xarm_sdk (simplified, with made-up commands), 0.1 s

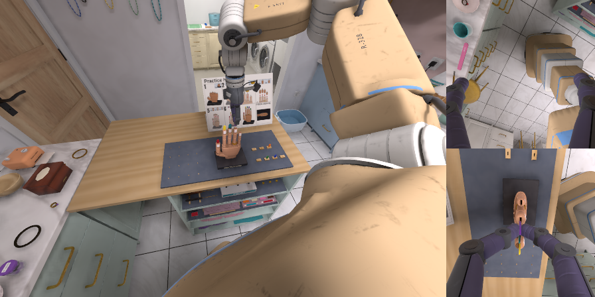R 405 -396 255, -4 -6 -100, -87 50 0, 0, tips 0 -8 145, 0 6 146. L 305 299 416, 0 0 -100, 0 -100 0, 126, tips 0 75 146, 0 -74 147. Base. Head -40 48. Camera 77 -52 617, 51 -43 -74, -65 -76 0
right.set_servo_cartesian([405.5, -395.6, 254.6, 179.8, -4.1, -119.7])
right.set_gripper_position(0)
right.move_thumb(0.0, -7.6, 145.2)
right.move_index(0.0, 5.7, 146.1)
left.set_servo_cartesian([305.0, 298.6, 416.2, -179.9, 0.1, 0.0])
left.set_gripper_position(850)
left.move_thumb(0.0, 74.6, 146.0)
left.move_index(0.0, -74.0, 146.6)
base.move(0.0, 0.0, 0.0)
head.move(-40.3, 47.9)

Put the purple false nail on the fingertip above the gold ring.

right.set_servo_cartesian([405.1, -395.8, 251.2, 179.8, -4.1, -119.7])
right.move_thumb(0.0, 3.7, 139.8)
right.move_index(0.0, -11.6, 136.6)
left.set_servo_cartesian([304.9, 298.7, 416.1, -179.9, 0.1, 0.0])
base.move(0.0, 0.1, 0.0)
